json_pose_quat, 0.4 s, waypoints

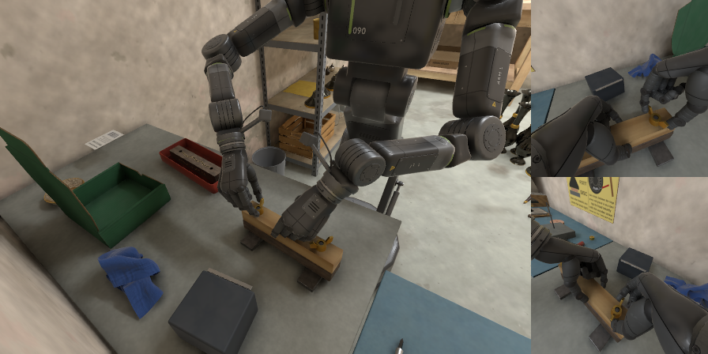R 554 -66 903, -13 40 -91, 95 32 0, 20, tips 8 22 124, 16 71 126, 6 44 73, -10 41 65, -21 40 59. L 563 6 880, -3 -49 -87, -100 6 0, 26, tips 14 -16 124, 15 -70 126, 7 -45 63, -10 -43 56, -22 -42 51. Base. Camera 876 224 1354, -59 -48 -65, -57 82 -8
{"right": {"position": [0.554, -0.066, 0.903], "rotation": [0.172, -0.570, -0.793, -0.127], "gripper": 0.020, "thumb": [0.008, 0.022, 0.124], "index": [0.016, 0.071, 0.126], "middle": [0.006, 0.044, 0.073], "ring": [-0.010, 0.041, 0.065], "little": [-0.021, 0.040, 0.059]}, "left": {"position": [0.563, 0.006, 0.880], "rotation": [0.186, 0.661, -0.705, 0.175], "gripper": 0.026, "thumb": [0.014, -0.016, 0.124], "index": [0.015, -0.070, 0.126], "middle": [0.007, -0.045, 0.063], "ring": [-0.010, -0.043, 0.056], "little": [-0.022, -0.042, 0.051]}, "base": [0.000, 0.000, 0.000]}

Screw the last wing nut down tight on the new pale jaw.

{"right": {"position": [0.541, -0.089, 0.942], "rotation": [0.157, -0.580, -0.785, -0.148], "gripper": 0.049, "thumb": [0.016, 0.004, 0.124], "index": [0.015, 0.090, 0.125], "middle": [0.006, 0.044, 0.074], "ring": [-0.010, 0.041, 0.067]}, "left": {"position": [0.553, 0.009, 0.944], "rotation": [0.187, 0.661, -0.705, 0.177], "gripper": 0.038, "thumb": [0.015, -0.006, 0.124], "index": [0.015, -0.083, 0.125], "middle": [0.007, -0.044, 0.068], "ring": [-0.010, -0.041, 0.060], "little": [-0.022, -0.040, 0.053]}}
